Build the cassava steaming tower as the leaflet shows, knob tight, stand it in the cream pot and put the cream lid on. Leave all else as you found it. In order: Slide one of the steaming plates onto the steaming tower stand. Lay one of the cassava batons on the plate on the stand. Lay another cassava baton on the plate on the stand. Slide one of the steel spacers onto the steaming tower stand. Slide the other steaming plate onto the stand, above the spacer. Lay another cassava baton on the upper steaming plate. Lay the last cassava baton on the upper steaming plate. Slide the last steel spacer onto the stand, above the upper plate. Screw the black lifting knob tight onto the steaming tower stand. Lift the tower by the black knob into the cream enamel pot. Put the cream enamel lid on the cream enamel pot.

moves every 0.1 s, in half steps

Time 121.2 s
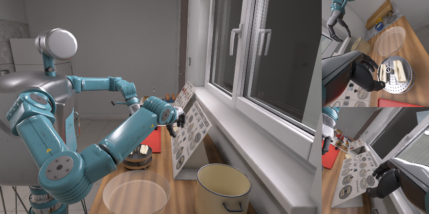C517 R516573428521590538544456578040t515519624i521574625m504575625e449568344 L471598481505600505444499583045t515483625i522423626m504423625e424553562

R507494495 L520488606500472500500
L520500610500472500500
L522502611500472500500
L522500611501470498500
L522500611501470498500
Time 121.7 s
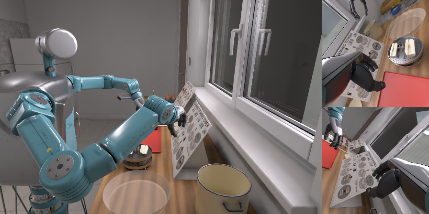C517 R517573427521590538544456578040t515519624i521574625m504575625e449568345 L476598507505600506426500567046t515484625i521423626m504423625e409553575

L522500611500470500500e447490532
L521500609500472500500
L521500609501472498500
L522502611501470498500
L522500611501470498500
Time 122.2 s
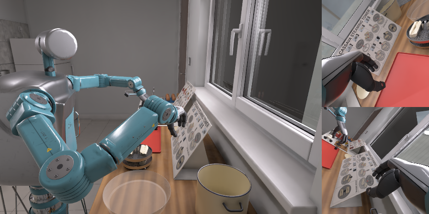C517 R517573427521590538544456578040t515519624i521574625m504575625e449568345 L482598537504600506411500545046t515484625i521423626m504423625e397552582

L522502611500470500500
L521512609498470499500
L520524606499472497500e485500505
L518544598501474498500
L516562585501478498500
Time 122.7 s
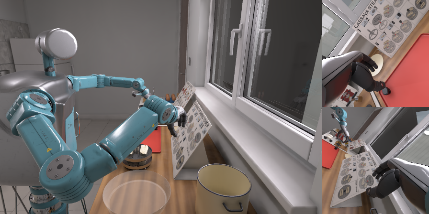C517 R517573427521590538544456578040t515519624i521574625m504575625e449568345 L488605567503600506402501518046t515484625i521423626m504423625e392552583

L513582570500482500500
L511586554501484498500
L507570536503490499500
L504546521503494499500
L503524511
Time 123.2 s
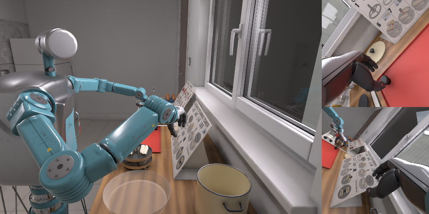C517 R517573427521590538544456578040t515519624i521574625m504575625e449568345 L490622578502600507400502508046t515484625i521423626m504423625e394559582

L501514507500498500500
hold
hold
L501500498
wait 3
L499514502
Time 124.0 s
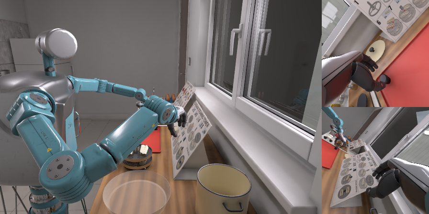C517 R517573427521590538544456578040t515519624i521574625m504575625e449568345 L490623579502600507400502508046t515484625i521423626m504423625e395560581

L501528503
L501538503
L501536503
L499530502
L500524500
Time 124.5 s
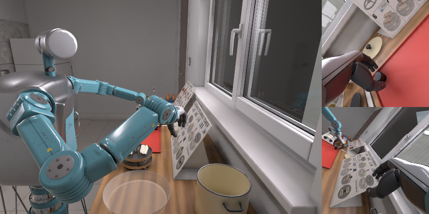C517 R517573427521590538544456578040t515519624i521574625m504575625e449568345 L490631579502600507400502508046t515484625i521423626m504423625e396564580

L500514500
hold
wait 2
Lt500494500i500505500m500505500
hold
Lt500494500i500506500m500505500
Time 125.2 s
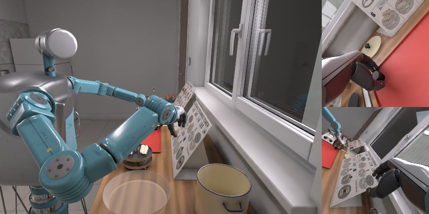C517 R517573427521590538544456578040t515519624i521574625m504575625e449568345 L490633579502600507400502508041t515481625i521425626m504425625e396564580

Lt500495500i500506500m500505500
Lt500496500i500506500m500505500
Lt500496500i500506500m500505500
Lt499495500i500506500m500505500
Lt499500500i500504500m501500500
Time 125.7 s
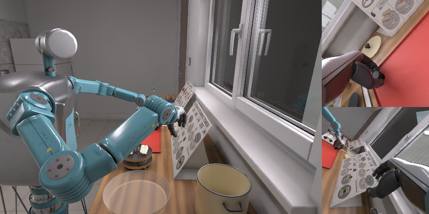C517 R517573427521590538544456578040t515519624i521574625m504575625e449568345 L490633579502600507400502508027t516475625i521433626m504432626e396564580

Lt500493498i500505498m501502499
Lt501485496i500508497m500504498
Lt502482495i500509497m500505498
Lt501487497i500507498
hold
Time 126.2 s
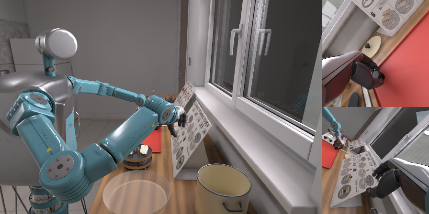C517 R517573427521590538544456578040t515519624i521574625m504575625e449568345 L490633579502600507400502508025t515474624i521435625m504433625e396564580

hold
L500486500
L500464500e496480507
R500500500 L499440493e490470510
L497422480e487466511
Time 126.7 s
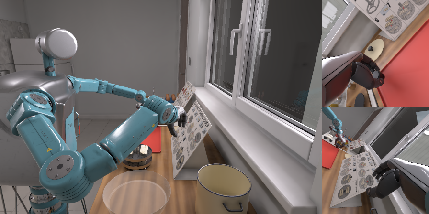C517 R517573427521590538544456578040t515519624i521574625m504575625e449567345 L490624578502600507400502508025t515474624i521435625m504433625e395561581

L493420459e487468511
L487430433
L483452412t502486497i499508498
L482472398500498500500t502485496i499509497m500505498
L481488392t503483495i499511497m500506498
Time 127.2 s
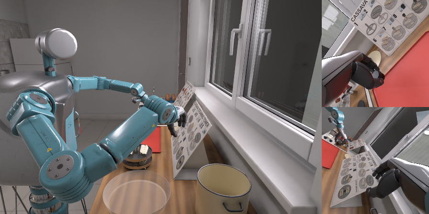C517 R517573427521590538544456578040t515519624i521574625m504575625e449568345 L486610557503600508400502507025t516474624i521435625m504433625e393556583

L482494391t502482495
L482494391e530502487
L482494391499498502500e539502483
L480492390e545506477
L480494390e551510471
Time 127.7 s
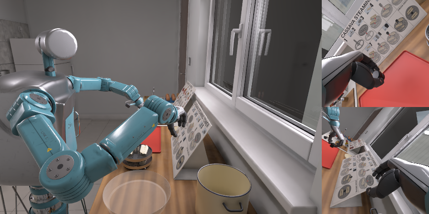C517 R517573427521590538544457578040t515519624i521574625m504575625e449567345 L481609531502600507400502506024t516473624i521435625m504433625e402557579

L482492391e556510465
L482494391e563512458
L482492391e565510450
L480492390500498500500e568510442
L480492390e568508433
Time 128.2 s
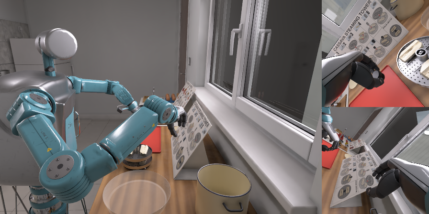C517 R517573427521590538544456578040t515519624i521574625m504575625e449567345 L475607499502600507400502505024t516473624i521435625m504433625e418560567

L480494390e566508425
L481492392e563508418
L481494395499498502500e557508413
L484494410e543506424
L488496436e528502447
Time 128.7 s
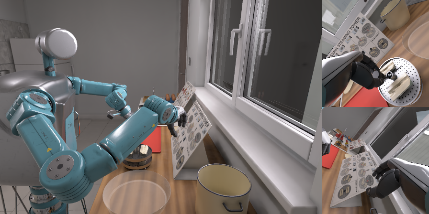C517 R517573427521590538544456578040t515519624i521574625m504575625e449567345 L471605473501600507400501504024t516473624i521435625m504433625e434562545

L493498464
L496498482t500486496i500510497m501505498
L498498492t500488497i500508498m500504499
L499500497
L501500498m500504499
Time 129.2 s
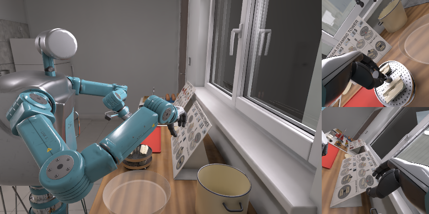C517 R517573427521590538544456578040t515519624i521574625m504575625e449567345 L470605470501600507400501503025t516474624i522435626m504433625e436562540

hold
hold
hold
L498502499500500496500
L499506497
L499508497502500497500
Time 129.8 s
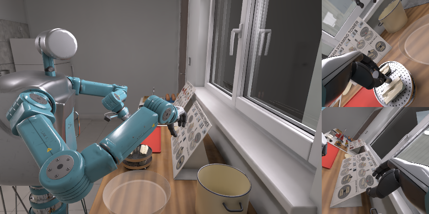C517 R517573427521590538544456578040t515519624i521574625m504575625e449568345 L470605469503600507400503504025t516474624i522435626m504433625e436562540

L501508498
hold
hold
hold
L499502502
hold
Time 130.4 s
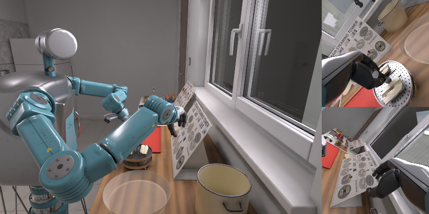C517 R517573427521590538544456578040t515519624i521574625m504575625e449567345 L470607469504600508400504504025t516474624i522435626m504433625e436563539

L499504502
hold
hold
L500502500
hold
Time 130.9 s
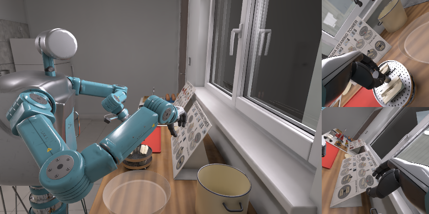C517 R517573427521590538544456578040t515519624i521574625m504575625e449568345 L470607469504600508400504504025t516474624i522435625m504433625e436563540

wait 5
L500502500
L500504500
L500504500
Lt501487497i499508497m501505498
Lt501485496i499510497m501506498
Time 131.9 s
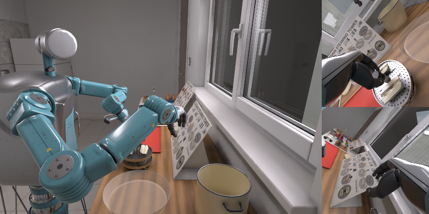C517 R517573427521590538544456578040t515519624i521574625m504575625e449567345 L470608469504600508400504504024t516474624i521435625m504433625e436564540

Lt501483496i499511497
Lt501482495i499511497m500506498
hold
Le506468501
Le513434501
Le514418496
Le509418492
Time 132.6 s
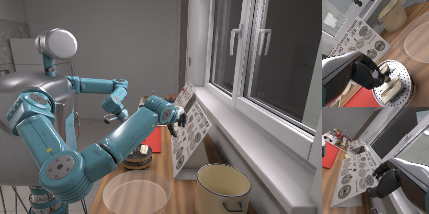C517 R517573427521590538544456578040t515519624i521574625m504575625e449568345 L470608469504600508400504504024t516474624i521435625m504433625e438553539

Le506418485
Lt502485496i499509497e504420481
Lt501487497i499508498m500505499e501420473
L500502500500502500500t502485496i500509497m500505498e498426471
L499502502500510500500t502483496i500510497m501506498e494452490
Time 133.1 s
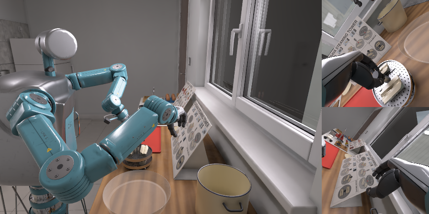C517 R517573427521590538544456578040t515519624i521574625m504575625e449568345 L470608469504600508400504504024t516474624i521435625m504433625e438531534

L499502502500524500500t502482495i500511496e491480511
L499502502500548500500
L497502501500570500500t500483495m500506498
L496504502500584500500e471486559
L498504503500590500500
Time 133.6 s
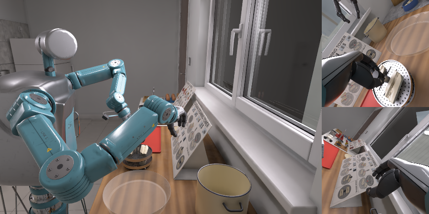C517 R517573427521590538544456578040t515519624i521574625m504575625e449568345 L469608469507600506409504542024t517473624i522435625m504433625e434527544

L498504503500584500500
L496504502499578502500e487440479
L497504501499568502500
L503502499498554496500e496408394
L504500500498544496500e498446418
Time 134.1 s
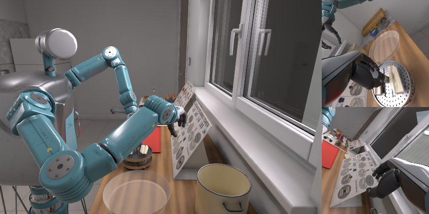C517 R517573427521590538544456578040t515519624i521574625m504575625e449567345 L469608470509600499460504592024t516474624i521436625m504434625e430509534

L502500501500540500500e503486463
L498502503501542503500e507506488
L499502502502556501500e513520498
L499502502500576500500t500484496i499510498e522540501
L500502504500590500500t500483495i499511497e529556502
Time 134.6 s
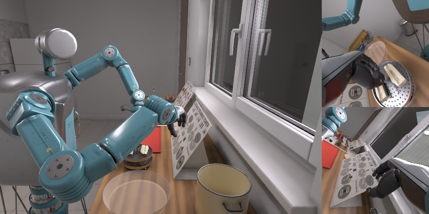C517 R517573427521590538544456578040t515519624i521574625m504575625e449567345 L469608470508600496500504600024t517473624i521435625m504433625e432511529

L501502503500594500500e531570502
Re500502500 L501502503500594500500e532582495
L501502503500592500500e533588482
L502502501500592500500e528588467
R500500500 L502502501500594500500e522582448
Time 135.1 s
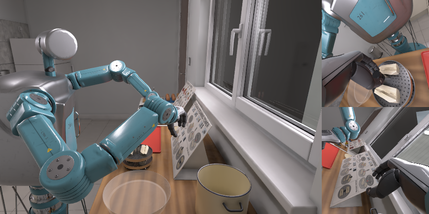C517 R517573427521590538544456578040t515519624i521574625m504575625e449568345 L470608471501600491580504560024t516473624i521435625m504433625e440532526

L503502499498594499500e520576433
L503502499500594500500e510566425
L503502499500592500500
L504502498500592500500
L502502497500594500500
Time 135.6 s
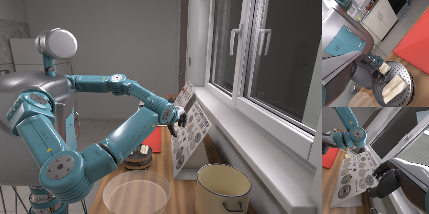C517 R517573427521590538544456578040t515519624i521574625m504575625e449568345 L470608471494600493598504481024t516473624i521435625m504433625e443545506

L502502497498594499500
L500502496498594499500
L500502496500594500500e498498487
L500502496500594500500e502510508
L500502496500594500500e504510521
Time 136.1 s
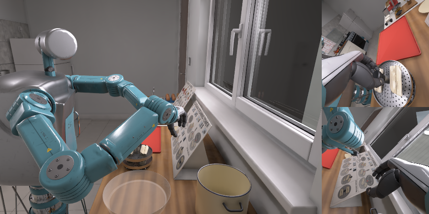C517 R517573427521590538544456578040t515519624i521574625m504575625e449568345 L471608471491600499550504414024t516474624i521436625m504434625e442544500

L498502495500594500500e504506530
L498502495499594502500e504504534
L498502496499590502500e504506541
L496502495499584502500e503512543
L496502495499566502500e501512542
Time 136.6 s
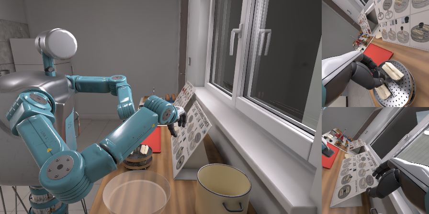C517 R517573427521590538544456578040t515519624i521574625m504575625e449568345 L471608470493600506471504404024t517474624i521436625m504434625e443546508

L497502498498544499500
L497502498498522499500
L498502499499508502500
L498502499
hold
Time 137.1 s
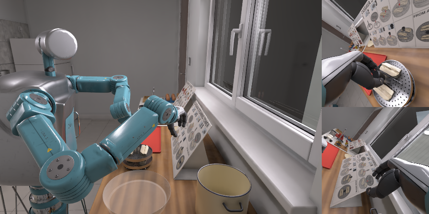C517 R517573427521590538544456578040t515519624i521574625m504575625e449568345 L471608470495600507452504412024t517474624i521436625m504434625e443546512

Rt500498500i500502500m500501500 Lt499484496i499509497
Ri500503500m500502500 L497502501500502500500t499493499i500504499m500502499
Lt500501500i501500500m500499500
Ri500501500 Lt500501500i500499500
L498502499t500502500i500499500m500498500
R491504508498494499500 L499488497t499502500i499498500m500498500
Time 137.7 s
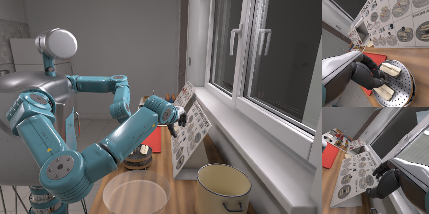C517 R517573427521590538544456578043t515518624i521576625m504576625e449568345 L471608470495600507451504413027t517476624i522434625m504432625e443546512

R480512519494488499500 L502466497t499504500i500496500m500496500
R465520533491478500500 L504446505501502498500t499507500i500490500m500493500
R455526543488470498500 L505440519502508497500t499505500
R446530550486466497500 L510448540501518494500t499503500i500495500
R445532552483466497500 L514462565503528490500m500498500e487454575
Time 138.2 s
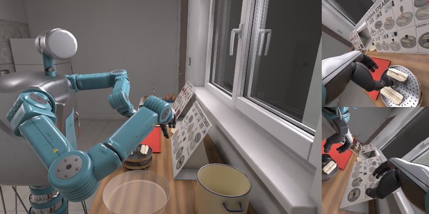C517 R507578436516593534526463589044t515518624i521576625m504577625e452570349 L472596474498600508446506416043t516482624i521423625m504425625e442538518

R444532553485466498500 L516470578504532489500t499501500e479452589
R444532553485464498500 L514474581505534487500e473462593
R445532552485464498500 L512474580505534487500
R445530552483466497500 L512474580505534487500
R444530553483466497500e525502544 L514474581504534489500
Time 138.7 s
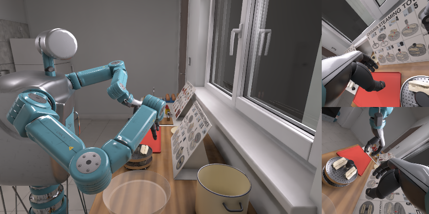C517 R492587449509597523495477597044t515518624i521576625m504577625e458573359 L476588495513599511424517437044t515483624i521424625m504424625e434528543

R444532553485466498500 L514476581502534488500
R444532553485464498500 L514476581503534486500
R443532552485464498500 L512476580505534487500
R445530552485466498500 L514474581505534487500
R446530550485468498500 L514474581505534487500
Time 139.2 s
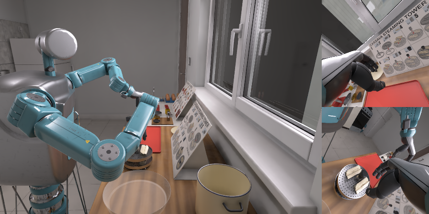C517 R477596463505599511464491593044t515518624i521576625m504577625e464574373 L481582516527596508411529465044t515483624i521424625m504424625e414526568

R456524542488474498500 L514474581503534486500
R471516527492482498500 L514476581502534488500
R483510513496490500500 L513476579502534488500
R492506507497494501500 L514476577505532487500
R495502504 L510482563504526489500
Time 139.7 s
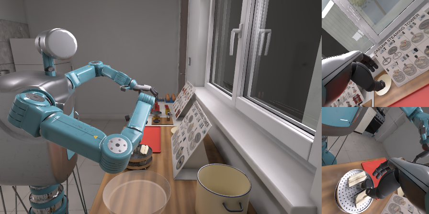C517 R470600469505600505450498586044t515518624i521576625m504577625e466575383 L485575537540592501408540494044t515483624i521424625m504424625e389533584

L508486543502518492500
R500500500 L505492524500510496500
L503496511
L502498505500502500500
hold
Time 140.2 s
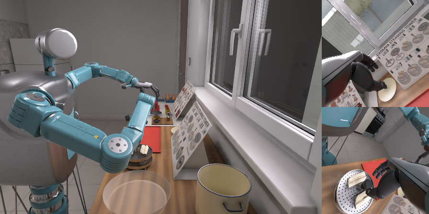C517 R470600470505600505449498586044t515518624i521576625m504577625e466575383 L486573543543590498410543503044t515483624i521424625m504424625e382534586

hold
R500514500
R502530501
R503536499
R501534498
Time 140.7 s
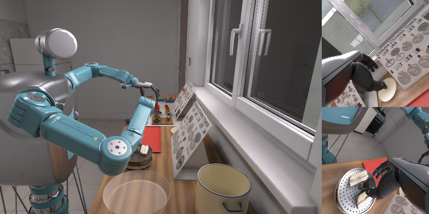C517 R470604470505600505449498586044t515518624i521576625m504577625e465577383 L486573543543590498410543503044t515483624i521424625m504424625e382534586

R500530500
R500526500
R500514500
hold
hold
Rt500502500i500498500m500498500
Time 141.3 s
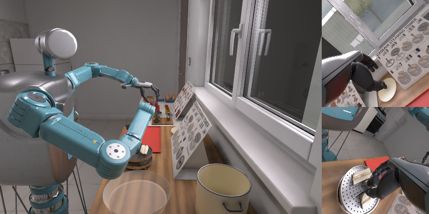C517 R470610470505600505449498586044t515518624i521576625m504576625e464579382 L486573543543590498410543503044t515483624i521424625m504424625e382534586

Rt500505500i500496500m500495500
Ri500495500
Rt500504500i500496500m500495500
Rt500503500i500496500m500495500
Rt500503500i500496500m500495500
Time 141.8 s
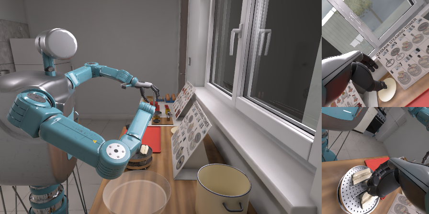C517 R470610470505600505449498586031t515523624i521570625m504569625e464579382 L486573543543590498410543503044t515483624i521424625m504424625e382534586

Rt500503500i500496500m500495500
Rt500503500i500496500m500495500
Rt500503500i500496500m500495500
Rt500504500i500496500m499500500
Rt500504500i500501500m500501500
Rt500508498i500495498m500496498
Rt501516495i499488496m500492497
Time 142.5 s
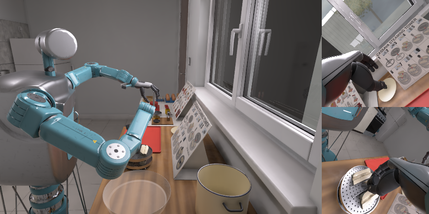C517 R470610470505600505449498586022t515528624i521566625m504565625e464579382 L486573543543590498410543503044t515483624i521424625m504424625e382534586

Rt502524491i499482494m500490496
R500500500500502500500t502522492
R500498500500516500500t502519494i500486496m501493498
R499498502500534500500t501514496i500489497m501494499
R499498502498562499500
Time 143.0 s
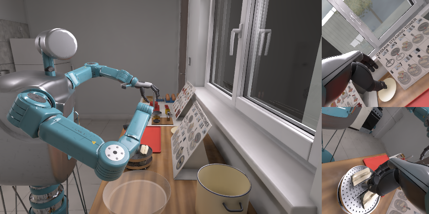C517 R470610470505600504460498592018t515530624i522563625m504563625e463580380 L486573543543590498410543503044t515483624i521424625m504424625e382534586

R499500502498586499500t501515495
R499500502500600500500t502517495i499489497
R501500503500606500500t502520493i499487496m500493497
R501500503500608500500t503522492i498485495
R502500501500610500500t503523492m500492497
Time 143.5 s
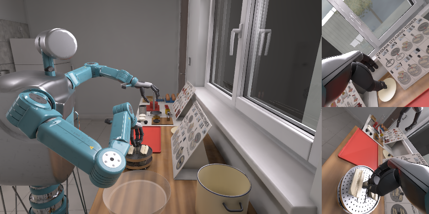C517 R470610470507600498545499589018t515530624i522563625m504562625e460586380 L486573543543590498410543503044t515483624i521424625m504424625e382534586

R503500502500610500500
R503500502498606499500
R503500502498586499500e501504583
R500498504498564499500e539438552
R501498503499554502500e566380538
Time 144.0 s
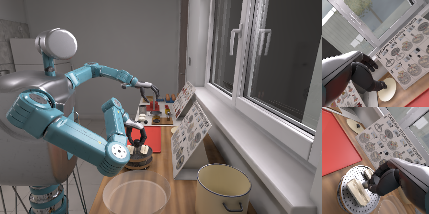C517 R470610470504600494596498526018t515530624i520563625m504562625e461586400 L486573543543590498410543503044t515483624i521424625m504424625e382534586

R502500501499558502500e560360544
R503500499499574502500e541358565
R505500498499592502500e518370582
R505500498499604502500e497398581
R504498498499608502500e485428574
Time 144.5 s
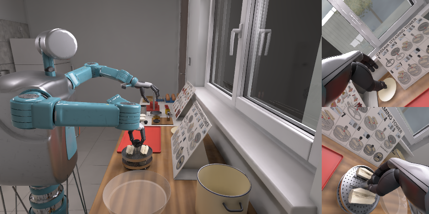C517 R470610470499600493590498456017t515529624i520563625m504561625e470553417 L486573544543590498410543503044t515483624i521424625m504424625e382534586

R504498498502608501500e483454559
R504498498502606501500e483474546
R501498498500582500500e488486530
R498500499499554502500e490478522
R497500501501538503500e480426530
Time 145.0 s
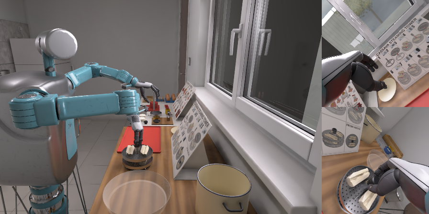C517 R471610470494600495531497405017t516530624i520563625m504561625e466545428 L486573543543590498410543503044t515483624i521424625m504424625e382534586

R498500499502536501500e469400538
R498498499502538501500t501521493i500487496m501494498e462414543
R498498499502538501500e464442539
R498498499500538500500t501523492i500485495m500493497e467462534
R500498500500530500500t502523492e474476526
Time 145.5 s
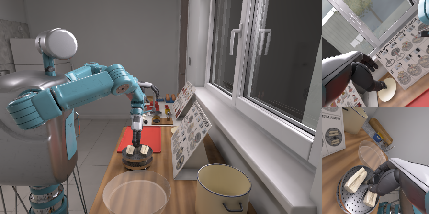C517 R471610470493600498501498400018t515530624i522563625m504562625e457527438 L486573543543590498410543503044t515483624i521424625m504424625e382534586

R500498500502516501500
Rt503520493i498488496m501494497
Rt503515495i498491497m501496498
hold
R500498500500498500500t501508498i500495499m500497499
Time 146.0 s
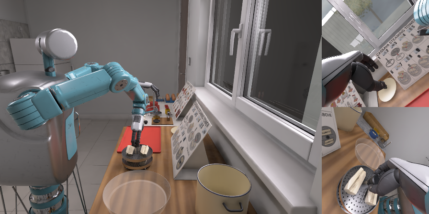C517 R471610470493600499490498401018t515529624i521563625m504562625e456525440 L486573543543590498410543503044t515483624i521424625m504424625e382534586

Rt499500500i501499500m500499500
R500498500500490500500t499499500i501500500m500501500e504500493
R500500500500478500500t499499500i500501500m500502500e506500490
R500500500500456500500t500499500i500502500m500502500e513502482
R499500502500428500500t500498500i500503500m500503500e525512468
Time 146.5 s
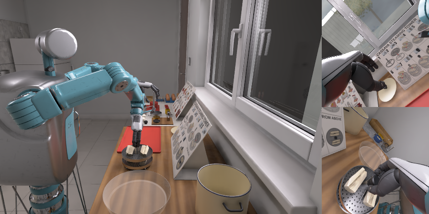C517 R471610470493600497508498400023t515527624i522565625m504564625e457526438 L486573543543590498410543503044t515483624i521424625m504424625e382534586

R497500501500408500500t500492500i500509500m500511500e535520455
R499500502502398501500t500491500i499508500e540530447
R498502503502394501500t500494500e542540439
R500500504501394498500e535530439
R501498503501394498500t501500500
